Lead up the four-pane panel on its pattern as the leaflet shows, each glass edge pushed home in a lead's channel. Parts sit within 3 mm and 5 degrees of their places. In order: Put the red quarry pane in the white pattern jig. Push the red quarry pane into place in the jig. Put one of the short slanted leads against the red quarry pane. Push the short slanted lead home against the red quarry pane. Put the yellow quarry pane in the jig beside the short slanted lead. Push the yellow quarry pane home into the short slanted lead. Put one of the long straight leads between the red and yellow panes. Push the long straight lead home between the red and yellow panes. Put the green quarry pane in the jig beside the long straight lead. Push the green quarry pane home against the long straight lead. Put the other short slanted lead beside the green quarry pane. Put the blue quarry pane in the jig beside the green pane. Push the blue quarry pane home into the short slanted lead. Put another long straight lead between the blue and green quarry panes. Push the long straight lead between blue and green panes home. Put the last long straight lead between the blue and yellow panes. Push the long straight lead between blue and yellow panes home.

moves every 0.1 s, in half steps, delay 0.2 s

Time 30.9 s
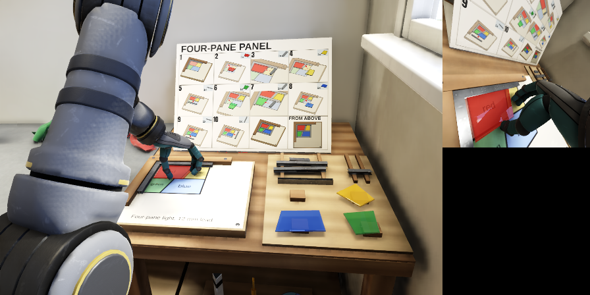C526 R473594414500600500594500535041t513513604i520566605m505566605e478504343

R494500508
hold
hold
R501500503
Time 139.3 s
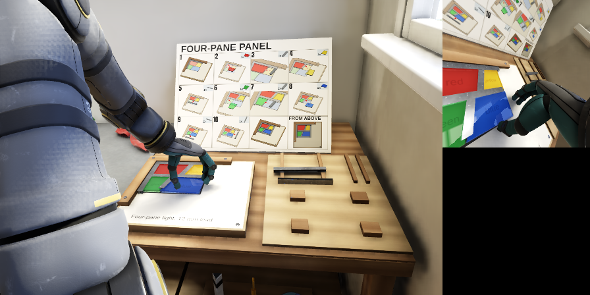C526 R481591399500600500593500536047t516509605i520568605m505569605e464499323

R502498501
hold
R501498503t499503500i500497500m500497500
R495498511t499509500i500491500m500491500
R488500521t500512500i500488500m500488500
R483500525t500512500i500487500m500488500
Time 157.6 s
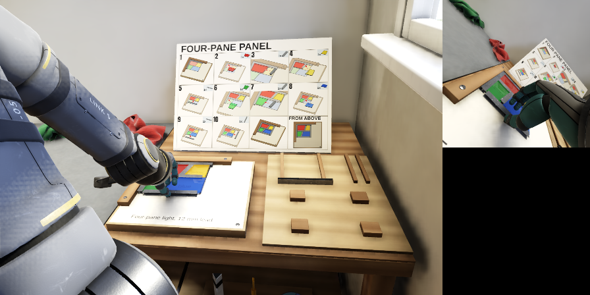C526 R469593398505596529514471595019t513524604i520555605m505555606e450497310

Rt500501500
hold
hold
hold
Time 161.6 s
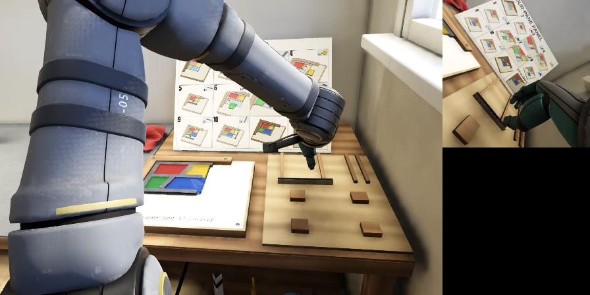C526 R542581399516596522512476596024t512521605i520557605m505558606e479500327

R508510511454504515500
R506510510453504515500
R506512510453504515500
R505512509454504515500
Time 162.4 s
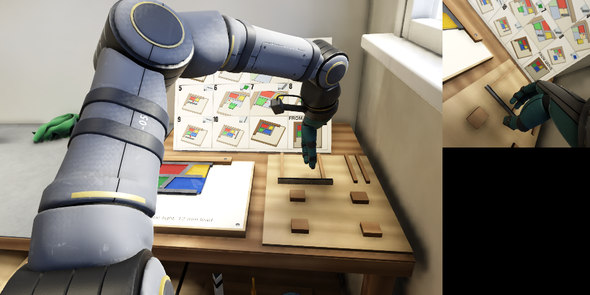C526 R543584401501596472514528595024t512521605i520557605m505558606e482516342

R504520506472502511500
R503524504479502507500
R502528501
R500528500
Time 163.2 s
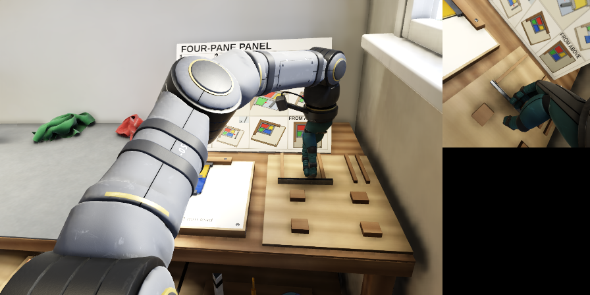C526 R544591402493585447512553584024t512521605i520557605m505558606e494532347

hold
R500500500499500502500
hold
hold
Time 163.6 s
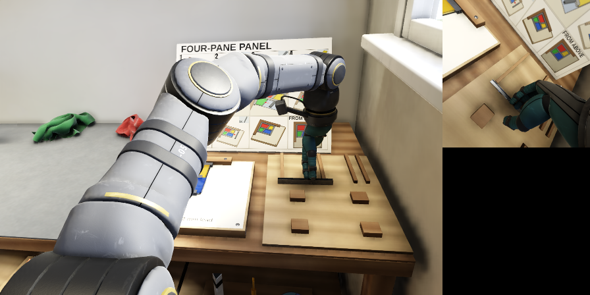C526 R544593402493585448512553584023t512521605i520557605m505557605e494532347

Rm501501500
hold
R501500498504500500500
R500500496513500497500m500501500
R499500493520500496500
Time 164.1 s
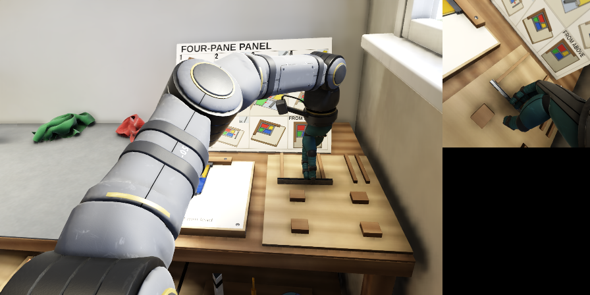C526 R544593402492585447512553584023t512521605i520557605m506557605e494533347

R498500490529500494500
R498502486537500494500
R499502484541500494500
R497504483541500494500
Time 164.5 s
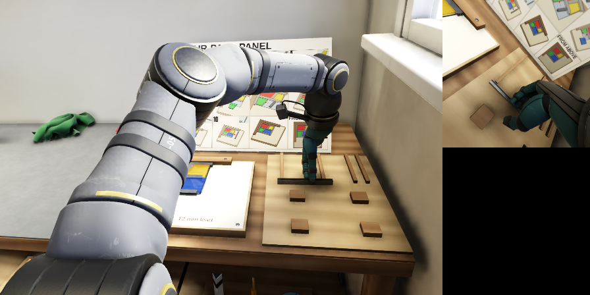C526 R544593401494591458513542590024t512521605i520557605m506558605e490528346

R497504483541500494500
R499506484542500492500
R498506486542500492500
R498508486539500493500
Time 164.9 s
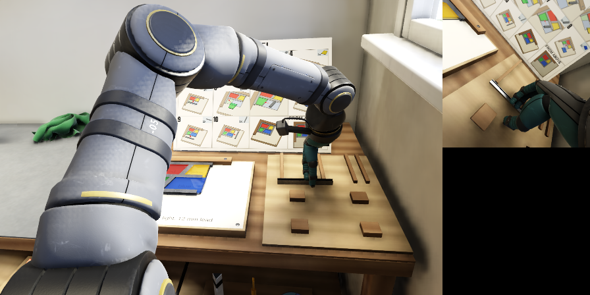C526 R544594399497598481514519597024t512521605i520557605m506558605e484517342

R500506487536500495500
R499506488531500495500
R500506491524500496500
R501498494518500495500
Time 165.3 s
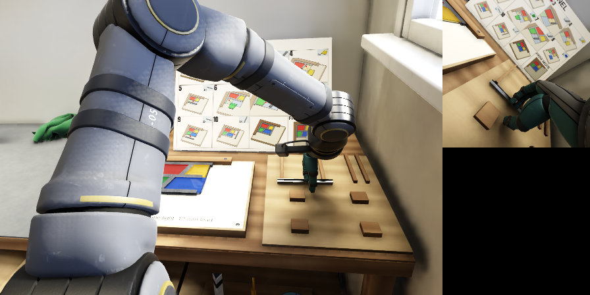C526 R543595398500600503514497599024t512521605i520557605m506558605e485509336

R501486498
R501474498
R500468500
R500472500
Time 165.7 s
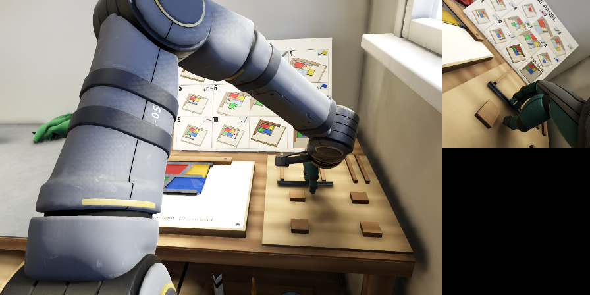C526 R543595397502599513514486598024t512521605i520557605m506558605e487506333

hold
hold
hold
hold
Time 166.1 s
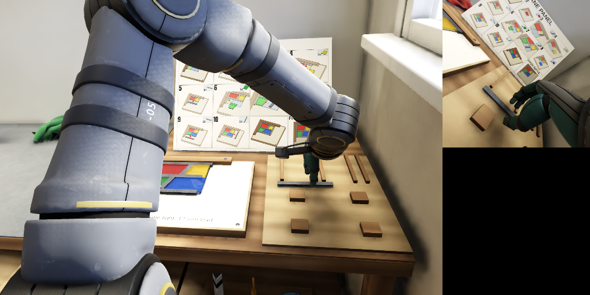C526 R543591397502599513514486598024t512521605i520557605m506558605e486504331

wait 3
Rt500499500i499502501m500499500
Rt500493501i498509502m499493497
Rt500481501i497520501m498482481
Rt501474500i497526499m499481468
Rt501475498i496522497m501488466
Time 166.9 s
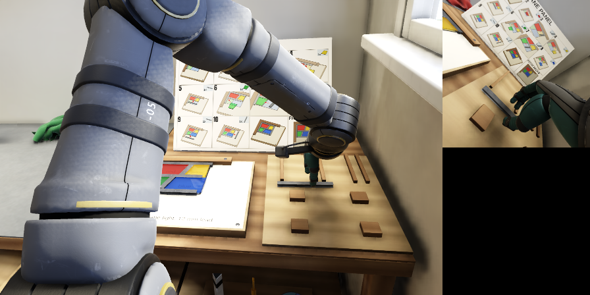C526 R543591397502599513514486598028t512518605i519563607m505554603e486504331

Ri495513497m502496476
Rm500498490
Rm500499495
hold
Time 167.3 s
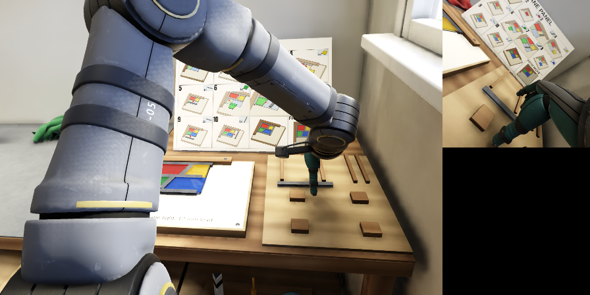C526 R543591397502599513514486598058t513492604i514588604m505537566e486504331

R501500507495500502500t500508500i500495501m500500498
R501500521487500505500t500512496i500490498
R502500532480498504500t500515490i500489495
R501500534478498505500t500513487i500488488
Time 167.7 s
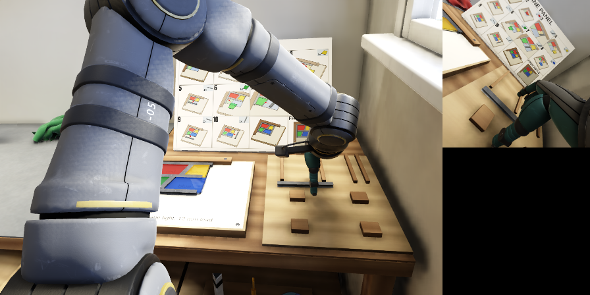C526 R543591398502599512514488598054t513494604i513586605m505536563e486504331

R501508525483500503500t500511490i500489489
R502526514t500511495i500489492
R499542506t501510498i501490497
R500550500t500505499i501491499
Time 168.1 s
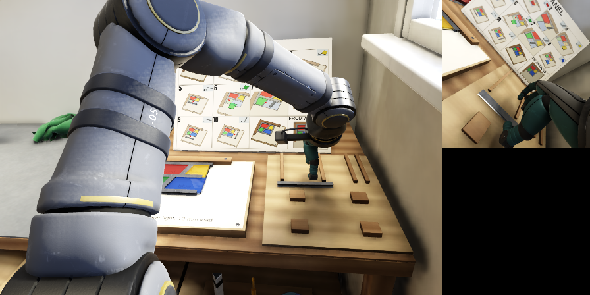C526 R543591402500600501513499599029t514511592i513569593m505536563e486509335

R500546500i501495500
R501538498i501495500
R500526500i500497500
Rt500502500
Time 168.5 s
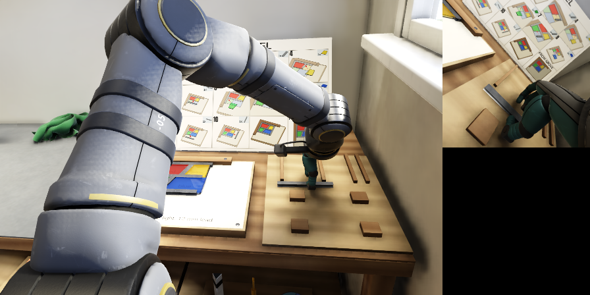C526 R543599402500600500514500599018t514518590i514560592m505536563e487512338

Rt501504500
Rt500501500i500499500
Rt501503499i501495498m500500499
Rt501507498i502491497m500500497
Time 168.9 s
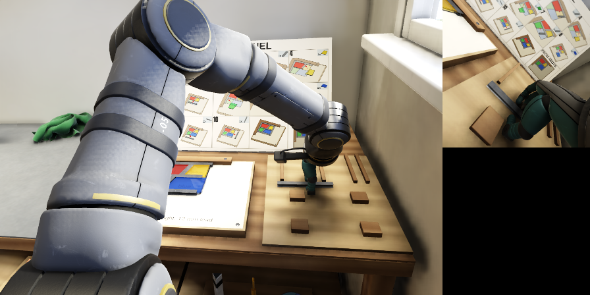C526 R543601402500600500514500599014t514520590i514557592m505536563e488513339

Rt501508497i502490496
Rt500503500i500497500m500500497
Rm500500497
R500500500t500500501i500500502
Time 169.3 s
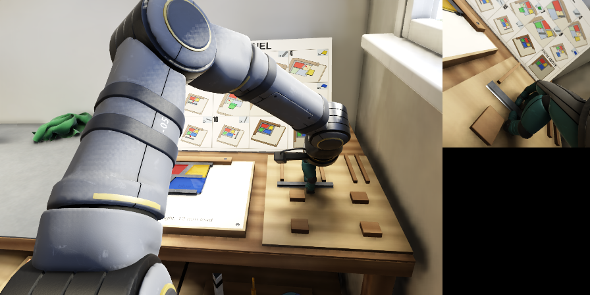C526 R543601402500600500514500599004t515526588i516549589m505536560e488513339

R500504500t500501500i500498500m500500497
R500506500t500502500
R502506501t500503500i500497500m500500497
R502508501
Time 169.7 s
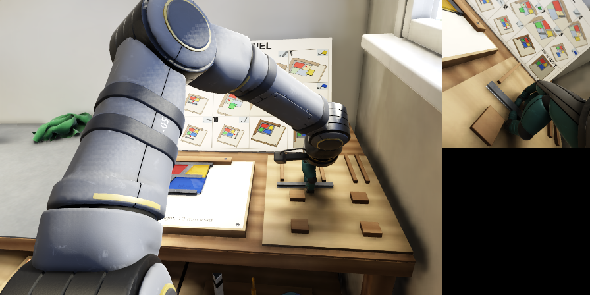C526 R543602402500600500514500599004t515526589i516549590m505536557e488514339

Rm500501498
Rt500503499
R501508498i500497499
R501506498i500497500
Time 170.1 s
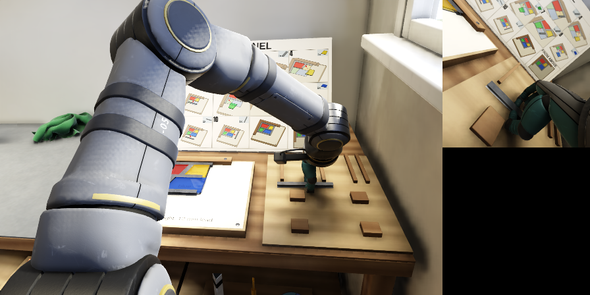C526 R543602403500600501514499599003t514526590i516548590m505537554e488514339

hold
hold
hold
hold
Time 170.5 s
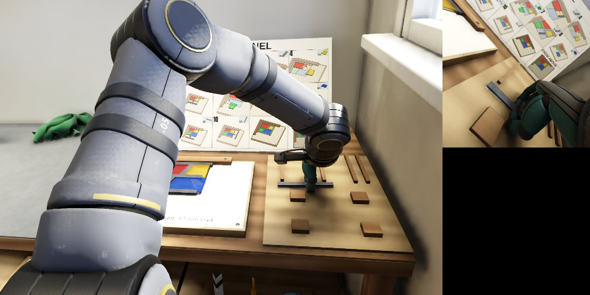C526 R543602403500600501514499599003t514527589i516547590m505537554e488514339

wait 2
R500500500
R500498500
R500492500
R500482500
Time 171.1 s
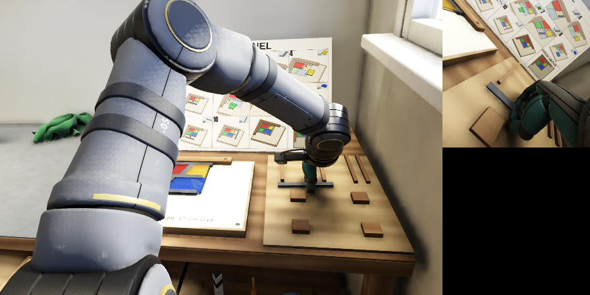C526 R543602402500600501514499599003t514527590i516547590m505537554e488514339

R497464501503498499500t501504499i501496498
R493448501506492496500
R482440500517480488500
R475440501528464480500
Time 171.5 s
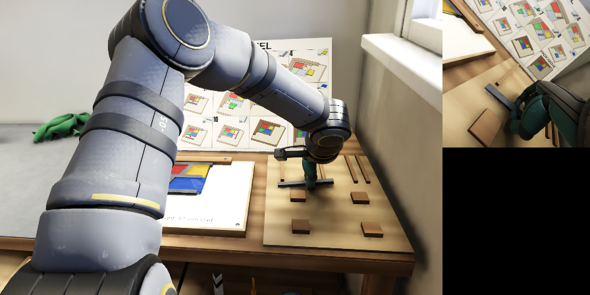C526 R543599403500600501514499599003t514527590i515547591m505537554e487512338

R467448499533450474500
R465456498533442469500
R464464500529438468500
R463470502523434467500
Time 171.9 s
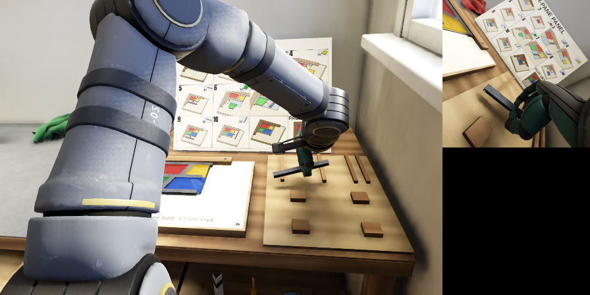C526 R540590403507599514496486599003t515527590i516547591m505537554e487505332

R461476503516432468500
R460480505509430469500
R457482506501428471500
R454484506495426473500
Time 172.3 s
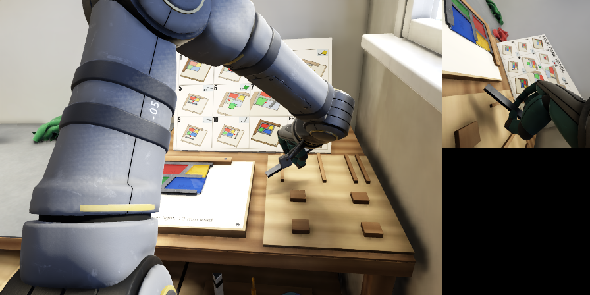C526 R534584404516593533458477588003t515527590i516547591m505537554e488502328

R453486506490426475500
R448490506487428476500
R443492507487428476500
R435498510486428478500
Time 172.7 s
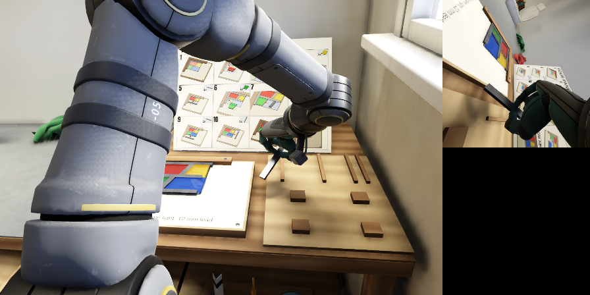C526 R526581405516591539423487563003t515527590i516547591m505537554e488503329

R415508514482438487500
R403518517475450497500
R403530519461470507500
R420538518450484515500
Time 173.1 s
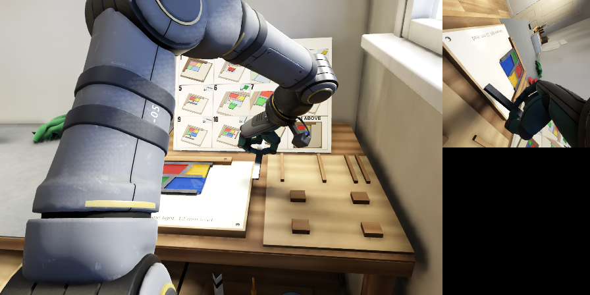C526 R516581406512592538404501528003t515527590i516547591m505537554e486506332

R440546517446496515500
R459550511451500514500
R472550506465500507500
R483544503480500504500
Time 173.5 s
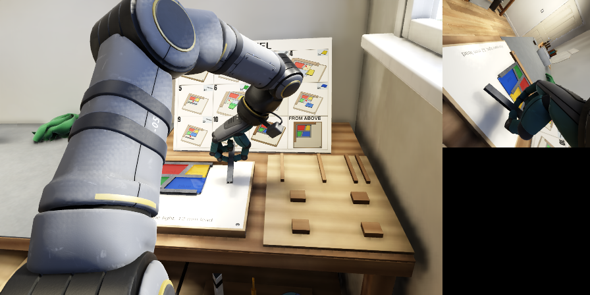C526 R501587408503599515401501514003t515527590i516547591m505537554e483514340

R493530501
hold
hold
hold
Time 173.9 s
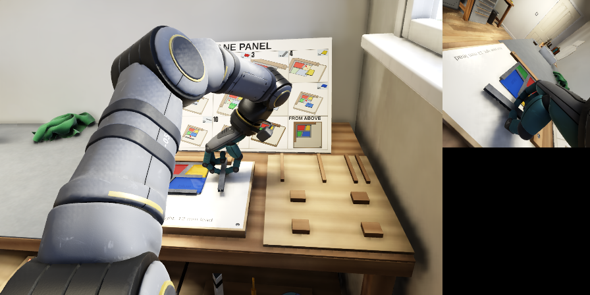C526 R497594408500600499401500514003t515527590i516547591m505537554e484523345

hold
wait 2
R500502500500508500500
R500508500500514500500
R500514500500516500500
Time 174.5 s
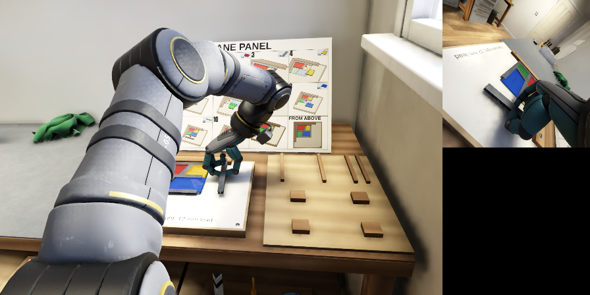C526 R497595408500600500401500514003t515527590i516547591m505537554e485523345

R502516501502512501500
R502512501
hold
R500502500
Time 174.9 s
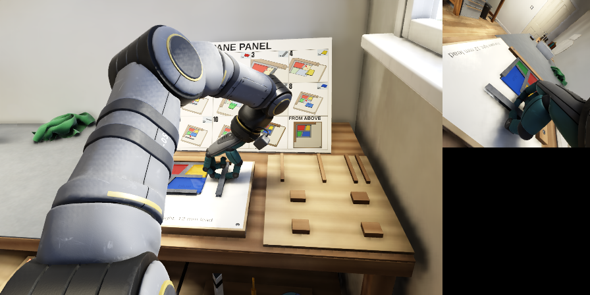C526 R497597409500600500402500522003t515527590i516547591m505537554e484522345

hold
hold
Rt500502500i500498499
Rt501500500i500499500
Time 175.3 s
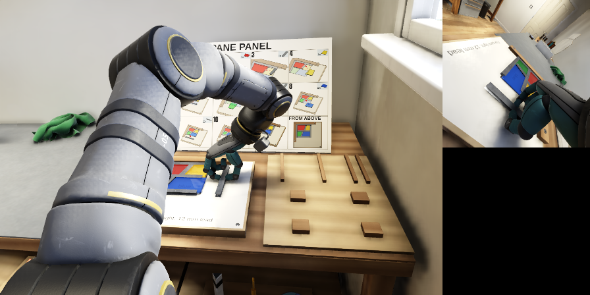C526 R497598409500600500403500523003t515527590i516547591m505537554e484522345

Rt500499500i500501500
Rt500498500i500502500
Rt500498500i500503500
Rt500497500i500503500
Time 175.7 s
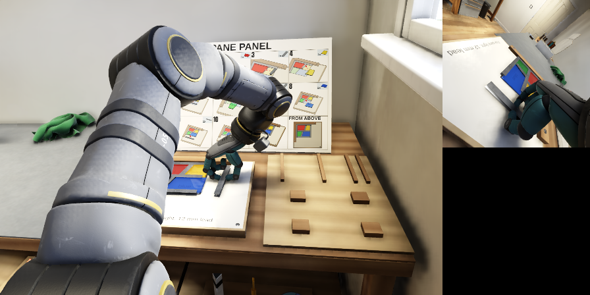C526 R497598409500600500403500523004t515526590i516548592m505537554e484522345

Rt499496500i499507500m500499503
Rt499498500m500500505
Rm500500505
Rm500500505
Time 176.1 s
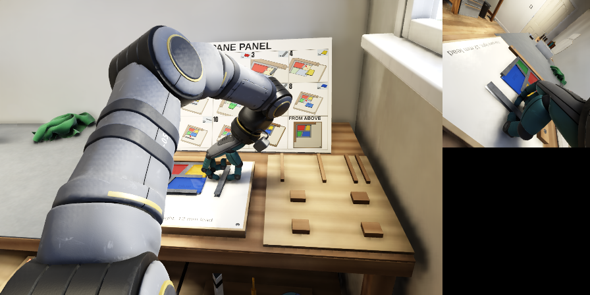C526 R497598409500600500403500523011t514522590i515553592m505537555e484522345

Rm500500504
hold
hold
Rm500500501
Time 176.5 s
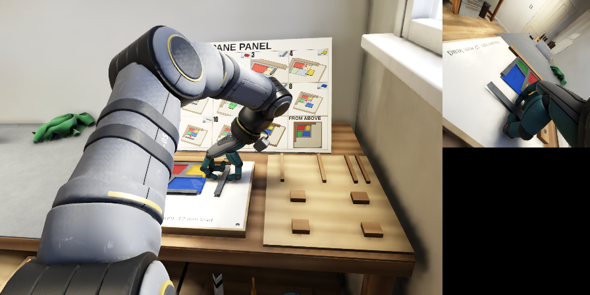C526 R497598409500600500403500523012t514522590i515556592m505537561e484522345

R501498498500498509500
R501496494503494521500
R500494491507490535500
R501492489508488542500
R497494492508490538500
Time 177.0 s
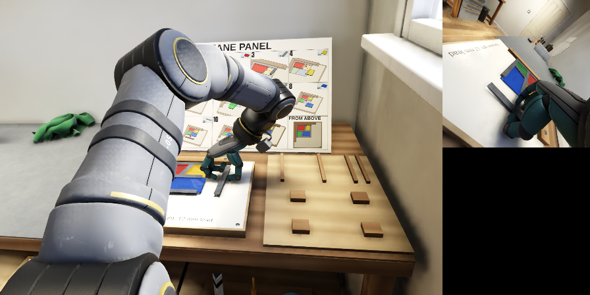C526 R497598408493600501402493521012t514522590i515556592m505537562e485523345

R488494496
R479498501
R471498504
R471498506
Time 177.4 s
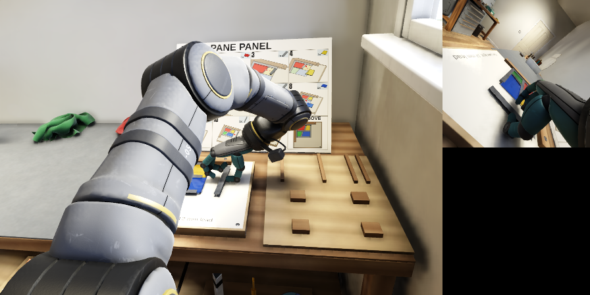C526 R495597407475597504404475515012t514522590i515556592m505537562e492527346

R471498506
R471500506
R471500508
R473500509
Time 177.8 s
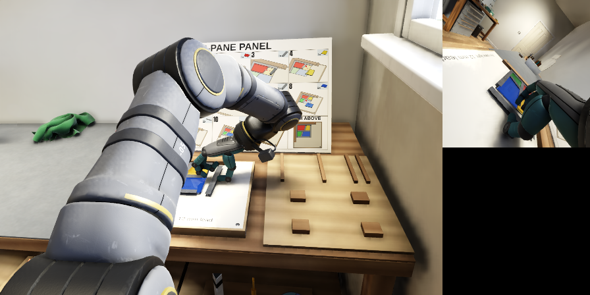C526 R490596408474597504405474515012t514522590i515556592m505537562e490526346

R478498509
R483498507
hold
hold
